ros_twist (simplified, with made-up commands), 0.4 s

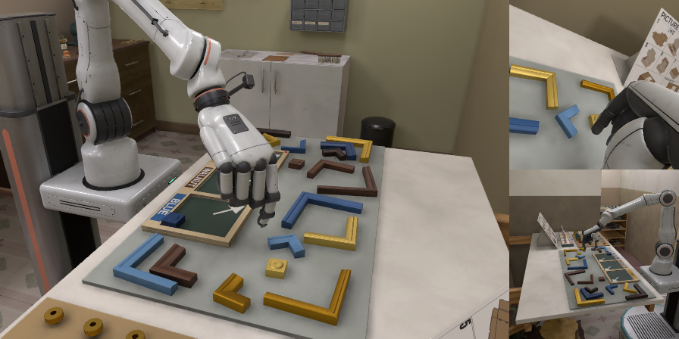R 553 -249 86, -2 0 -100, 84 -55 -2, 41, tips 21 23 177, 21 110 178, 9 62 105, -14 57 93, -30 55 85. Base. Camera 767 -878 472, -28 86 -42, 95 31 0

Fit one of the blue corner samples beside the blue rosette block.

twist: {linear: {x: 0.170, y: 0.000, z: -0.041}, angular: {x: -0.02, y: -0.04, z: -0.59}}
gripper: {position: 0.041}
thumb: {thumb_x: 0.000, thumb_y: 0.000, thumb_z: 0.000}
index: {index_x: 0.000, index_y: 0.000, index_z: 0.000}
middle: {middle_x: 0.000, middle_y: 0.000, middle_z: 0.000}
ring: {ring_x: 0.000, ring_y: 0.000, ring_z: 0.000}
little: {little_x: 0.000, little_y: 0.000, little_z: 0.000}
cmd_vel: {linear: {x: 0.000, y: 0.000}, angular: {z: 0.000}}
